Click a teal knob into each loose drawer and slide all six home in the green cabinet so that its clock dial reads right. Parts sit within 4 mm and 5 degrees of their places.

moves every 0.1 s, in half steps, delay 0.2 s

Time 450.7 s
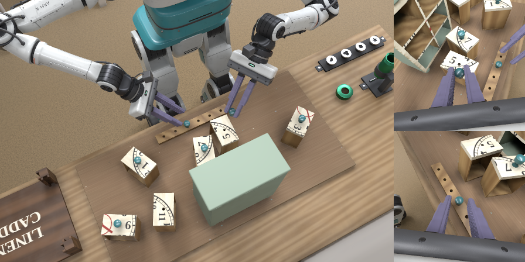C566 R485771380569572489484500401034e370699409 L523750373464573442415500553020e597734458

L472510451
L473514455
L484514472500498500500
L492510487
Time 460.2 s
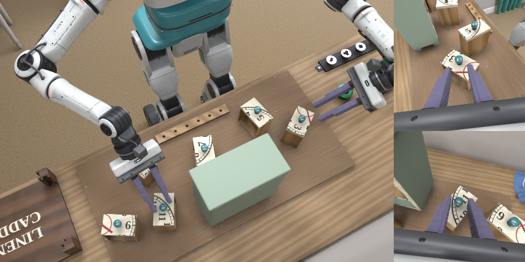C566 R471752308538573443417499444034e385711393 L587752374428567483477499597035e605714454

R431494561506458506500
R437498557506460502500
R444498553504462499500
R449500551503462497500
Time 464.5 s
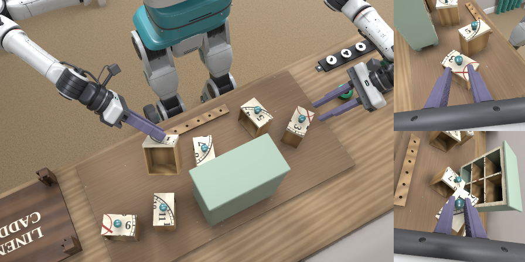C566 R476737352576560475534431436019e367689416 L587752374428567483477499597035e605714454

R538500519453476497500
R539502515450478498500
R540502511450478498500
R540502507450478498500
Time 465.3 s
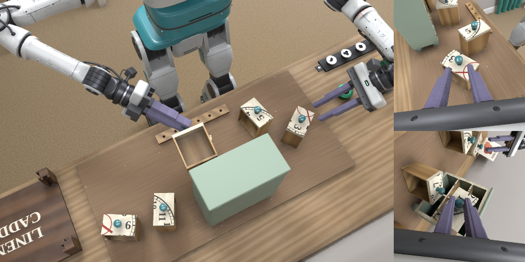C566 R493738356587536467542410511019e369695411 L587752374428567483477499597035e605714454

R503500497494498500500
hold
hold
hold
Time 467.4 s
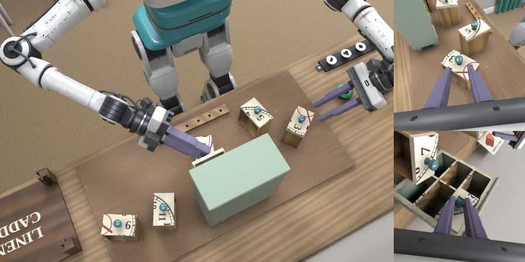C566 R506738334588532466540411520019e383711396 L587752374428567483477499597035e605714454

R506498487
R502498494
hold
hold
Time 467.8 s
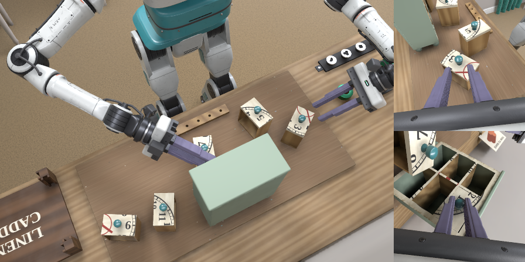C566 R508738330588532466541411520019e385713394 L587752374428567483477499597035e605714454

hold
R501500498500500500515
hold
hold
hold
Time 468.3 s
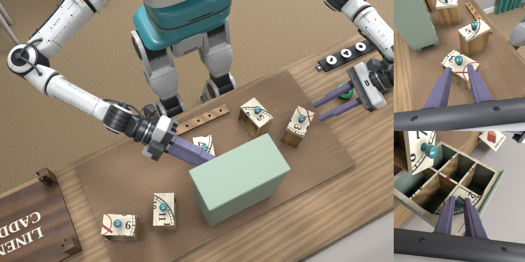C566 R507738330588533466541411520019e385713394 L587752374428567483477499597035e605714454

hold
hold
R489498509504500499500
R471494524510502501500
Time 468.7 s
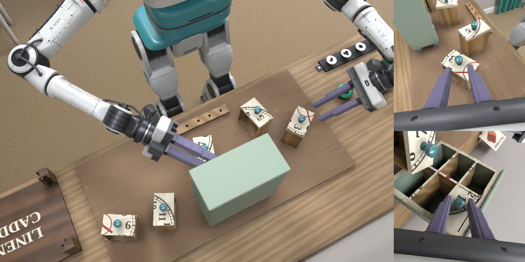C566 R508738329588532466541411520034e385713394 L587752374428567483477499597035e605714454

R460494531523504501500
R461498529539506502500
R467504525551508504500
R472506522555510506500
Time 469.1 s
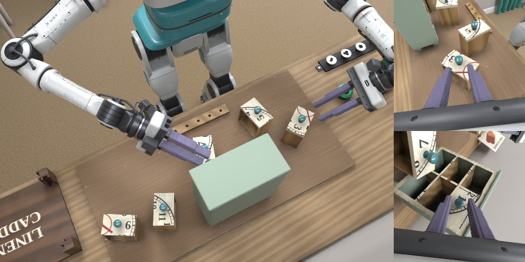C566 R501737334587537468541409507034e380707398 L587752374428567483477499597035e605714454

R473506518554512507500
R472510514554512509500
R476514509554514509500
R481516506554516509500
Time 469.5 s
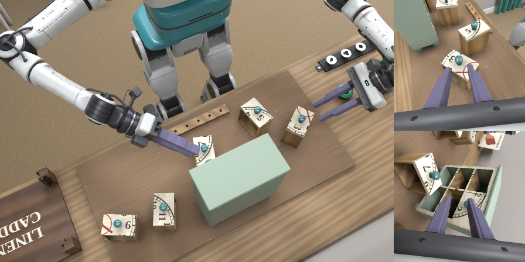C566 R495738339583552479544416467034e379705398 L587752374428567483477499597035e605714454

R485520506551516511500
R488522504551518513500
R491524508551520513500
R494526511551520511500
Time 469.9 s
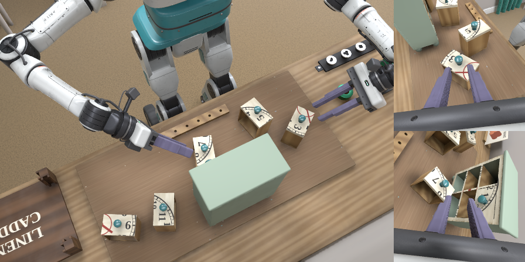C566 R490742340577564493543440432034e383706394 L587752374428567483477499597035e605714454

R499526515549522510500e521500482
R504526518547524511500
R510524520545524511500
R518522516539522509500
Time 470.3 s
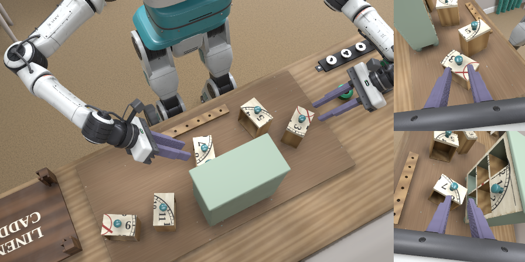C566 R490747343571570507534475409034e388706390 L587752374428567483477499597035e605714454

R517516512525516506500
hold
R502500501502500501500
hold
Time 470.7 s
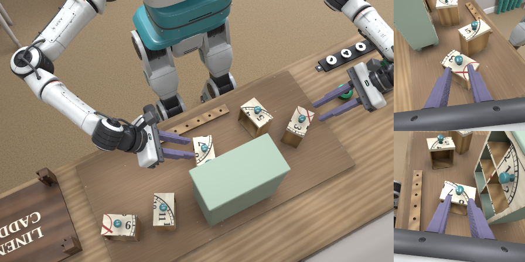C566 R493752346569571515521500402034e391708387 L587752374428567483477499597035e605714454

hold
R529510508
R554520514501500498500
R556528514
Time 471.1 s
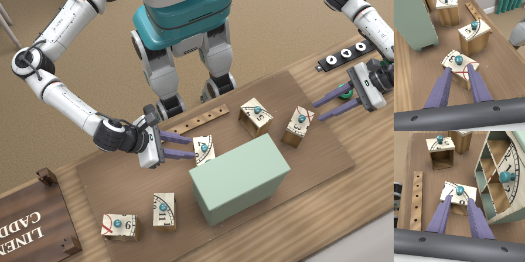C566 R493752346569571515521500402034e393708386 L587752374428567483477499597035e605714454

R541530509
R522520505
hold
hold
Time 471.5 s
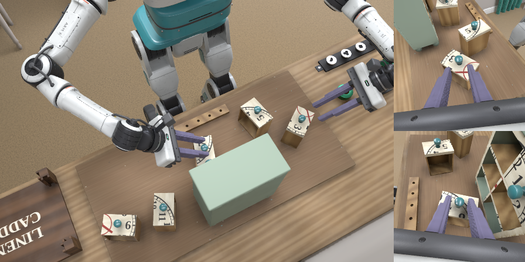C566 R504758349569570516522501402034e398712384 L587752374428567483477499597035e605714454

R500498500500500500465
hold
hold
hold
hold
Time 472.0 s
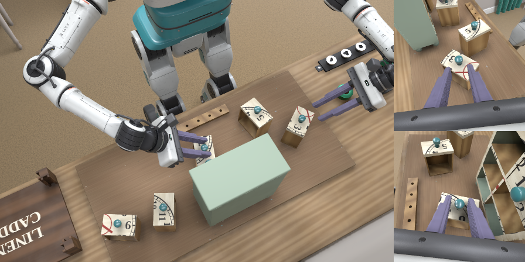C566 R505758349569570516522500402020e398712384 L587752374428567483477499597035e605714454

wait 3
R501478503493496502500
R502454507485488506500
R505442516476478509500
R509444524468470513500
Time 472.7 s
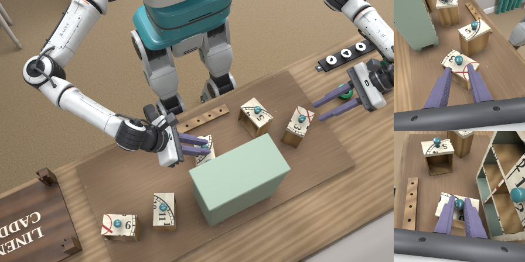C566 R505755349568572515524497403019e398709383 L587752374428567483477499597035e605714454

R511454529463468515500
R513468532461466517500
R516488535463466517500
R517506537462466519500e531480483
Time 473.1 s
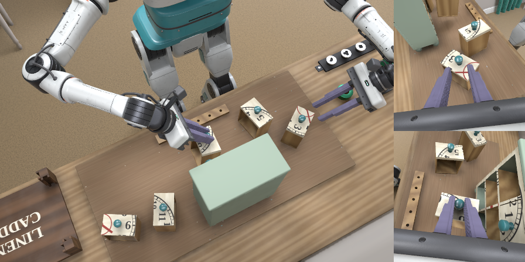C566 R507744355557581509546478414019e402704380 L587752374428567483477499597035e605714454

R515522537462468519500e528486486
R514530534463468517500e532494487
R513536530463466517500e534500488
R510540527462466519500e538496487
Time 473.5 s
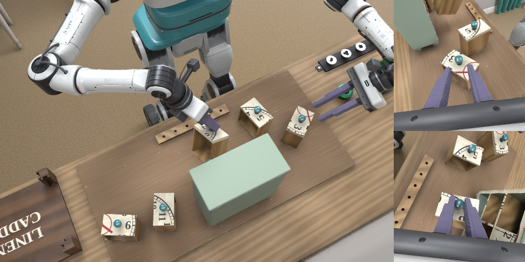C566 R510746363544590497569464437019e409701376 L587752374428567483477499597035e605714454

R507540523461468521500e538498487
R506540519462468519500
R506538515464468520500
R504538512463466522500
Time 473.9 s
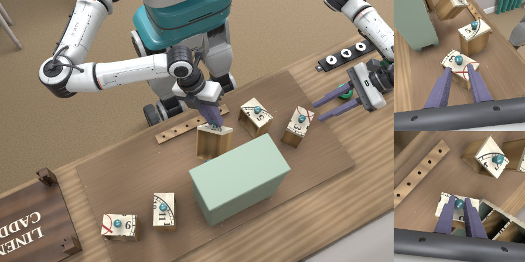C566 R512755368533592479587462469019e417701374 L587752374428567483477499597035e605714454

R506538508461466521500
R505536504462468519500
R506532500464468520500
R506528496463468522500
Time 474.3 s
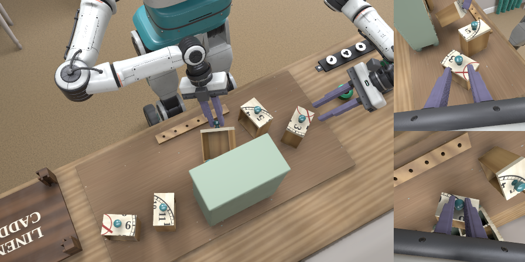C566 R514763370526588461596472502019e426703372 L587752374428567483477499597035e605714454

R506524489463468522500
R507518485464468520500
R504512480467470516500
R502508482474476515500
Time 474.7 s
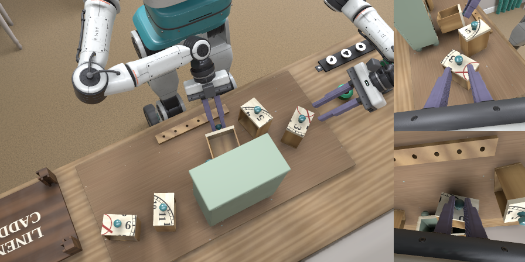C566 R515769369525579443595493531019e434704371 L587752374428567483477499597035e605714454

R501504490486488510500
R501500496495496503500
hold
hold
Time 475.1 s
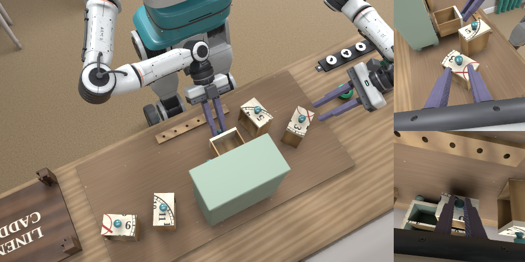C566 R516771366527571435589507544019e436703371 L587752374428567483477499597035e605714454

hold
R503498492497502501500
R505498485
R509500478
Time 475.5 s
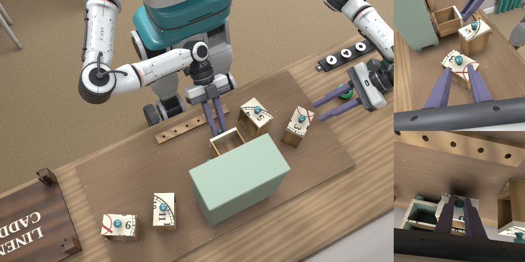C566 R516771365527571435589507545019e436703371 L587752374428567483477499597035e605714454

R511500474
R508498484
hold
hold
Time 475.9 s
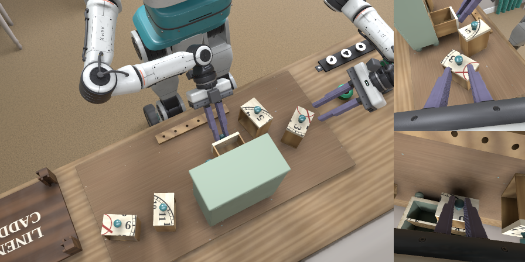C566 R517771361526571434590508544019e436702371 L587752374428567483477499597035e605714454

hold
hold
R508500484
R518500466
R524500453
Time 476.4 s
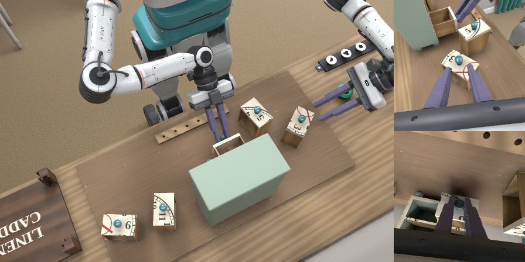C566 R518771361526571434590508544019e436702371 L587752374428567483477499597035e605714454

R526500447
R526498446
R525498449
R522498459
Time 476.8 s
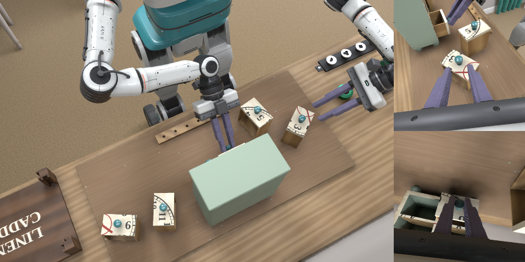C566 R523771350526571434590508544019e438701371 L587752374428567483477499597035e605714454

R517498468
R511500478
R506500487
hold
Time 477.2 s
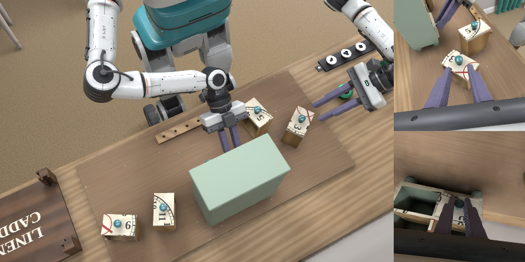C566 R527771341526571434590508544019e440701371 L587752374428567483477499597035e605714454

hold
hold
R501498498500500500515 L471508492
L443518487498500499500
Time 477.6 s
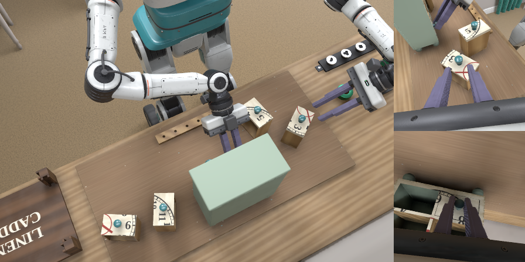C566 R528771340526571434590508544019e440701371 L587752374428567483477499597035e605714454

L443526487
L459528491
R500502500 L477518494
hold
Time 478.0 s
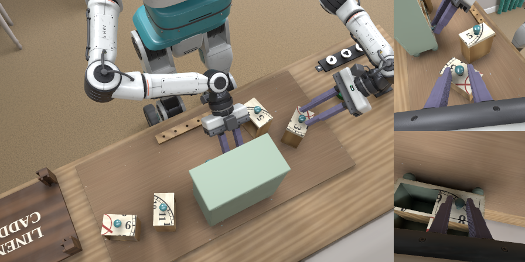C566 R528770340526571434590508544034e440701371 L576757372428567483477500597035e604720455

hold
L502500501499500502465
hold
hold
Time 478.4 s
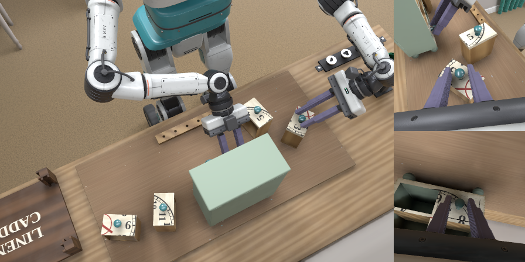C566 R528771340526571434590508544034e440701371 L575758372428567483477500597035e603721455

hold
hold
hold
hold
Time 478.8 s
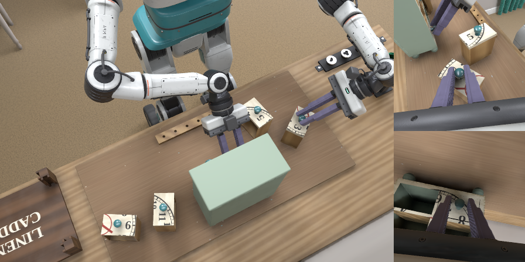C566 R528771340526571434590508544034e440701371 L575758372427567483477500597020e603721455

hold
R485482518503506497500 L492476499500498494500
R470464532507516492500 L482450498498498487500
R453450522514526484500 L465430499495498477500
R437448505520536477500 L448426498492500472500
R432452488523542474500 L432430496489502469500
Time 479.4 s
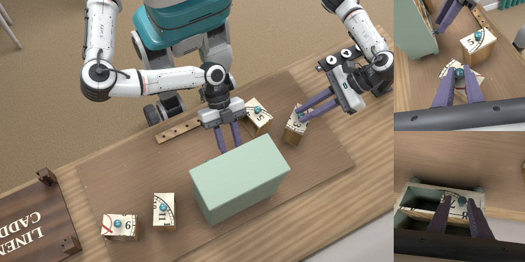C566 R522764345524573436594499534034e435698371 L571749371435573480476504597020e606718457

R432458482525542475500 L423436496488504466500
R435466479527540475500 L419446496488508466500
R439472475527540475500 L413456496486510466500
R439478474529540476500 L406470498484512465500
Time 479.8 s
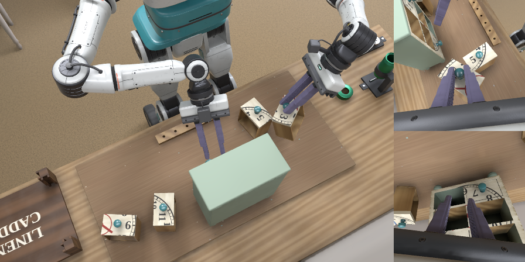C566 R507755341520580443597477501034e419696373 L555735371455586475482518597020e605710452

R439480474529538476500 L403482501482516467500e459476453
R442484472529538476500 L403496501479520468500e452484453
R442488470531538477500 L403510500475522467500
R446490467533538477500 L406522498473524468500
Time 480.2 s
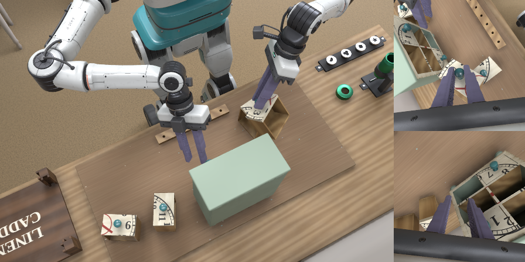C566 R494750336521587456587463467034e406695377 L534731371475591467500534594020e596704442

R447490468533538477500 L408530497470526469500
R448492466533538477500 L413540494470528471500
R449492462532538479500 L419548490467530472500
R450492460534538480500 L424552481464530475500
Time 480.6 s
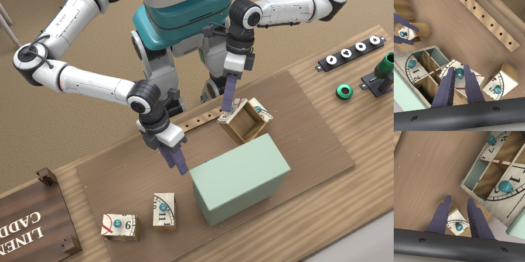C566 R482748328527592472565462434034e398695381 L514737370489586450528551581020e585703434

R451494458533538482500 L431554473461530479500
R454496453533536482500 L437552460460530480500
R458498450533536482500 L447546451459528482500
R462498443532536485500 L465534446465524486500
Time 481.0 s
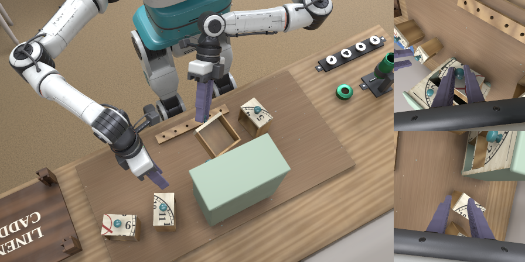C566 R471746319535593488537474411034e397696382 L498749364489570429554564555020e577708431

R468502443532536487500 L480520451472520489500
R487510451529532489500 L496510469485510495500
R502518463522526490500 L502502488494502498500
R507512479512514496500
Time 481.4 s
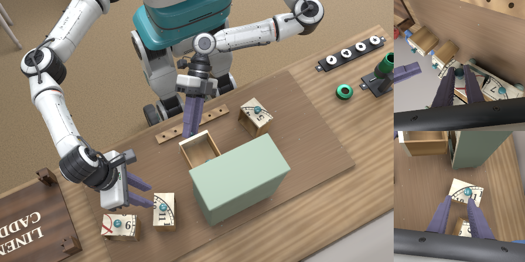C566 R465747308544590501511496401034e408696377 L492754355483555418566568533020e575712431

hold
R499500497
hold
hold
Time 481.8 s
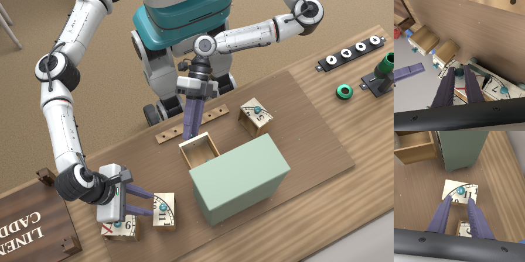C566 R466749305547588503505501400034e413697375 L492754354484555418566568532020e575712431

L506500494
L509500484499500497500
L514500477
L513500475
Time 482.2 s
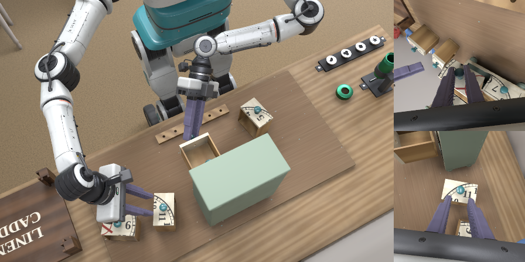C566 R466749305546589503505501400034e413697375 L494754353484555418566568532020e576712431

L508500484
hold
hold
hold
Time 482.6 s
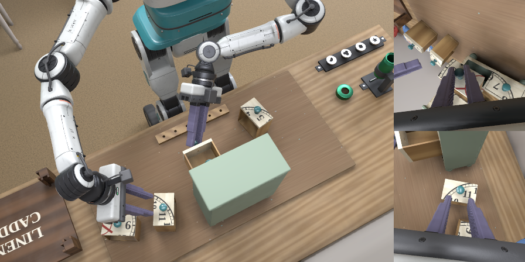C566 R466749305546589503505501400034e413697375 L495755349485555418566567532020e576711431

hold
hold
L499500502
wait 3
L508498484
L518498466
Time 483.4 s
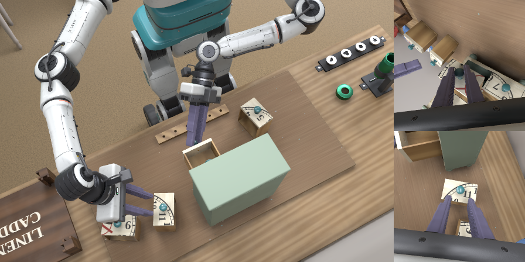C566 R466749305546589503505501400034e413697375 L495755350484555418566567532020e576711431

L524500453
L528500446
L528498446
L525498449
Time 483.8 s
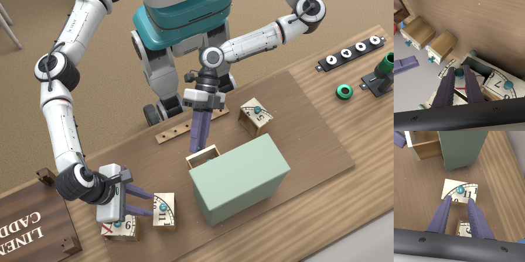C566 R466749305546589503505501400034e413697375 L499755342484555418566567532020e576710431

L520498458
L517498468
L511500480
L506500487
